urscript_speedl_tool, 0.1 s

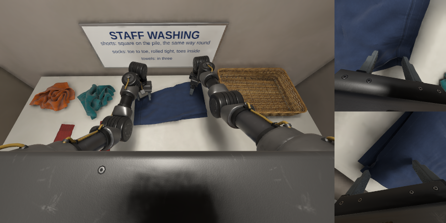R 186 709 553, 1 100 1, -43 2 -90, 106. L -145 685 445, 0 99 -16, -100 0 -2, 60. Base. Head 0 63. Camera 756, 0 89 45, 100 0 0

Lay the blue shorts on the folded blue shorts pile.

speedl(in_tool([-0.030, 0.017, 0.001, 0.06, 0.05, -0.43]), a=5) # right
rq_move(9) # right
speedl(in_tool([0.024, -0.046, 0.010, -0.05, -0.17, 0.01]), a=5) # left
rq_move(117) # left
set_base([0.000, 0.000, 0.00])
set_head([0.00, 0.00])
